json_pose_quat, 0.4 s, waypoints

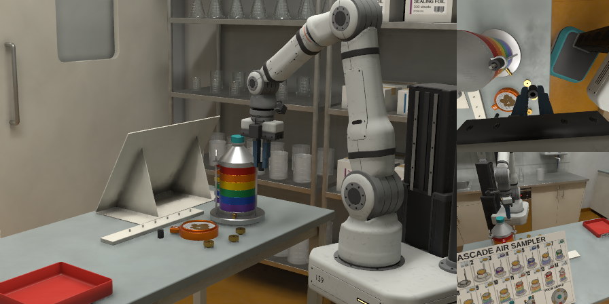R 104 -400 195, 1 -1 -100, -41 91 -1, 16. Base. Camera 1144 1181 621, -50 -84 -20, -86 51 0
{"arm": {"position": [0.104, -0.400, 0.195], "rotation": [0.004, -0.212, 0.977, -0.004], "gripper": 0.016}, "base": [0.000, 0.000, 0.000]}

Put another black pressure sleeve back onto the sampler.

{"arm": {"position": [0.092, -0.447, 0.287], "rotation": [0.002, -0.308, 0.951, -0.001], "gripper": 0.009}}
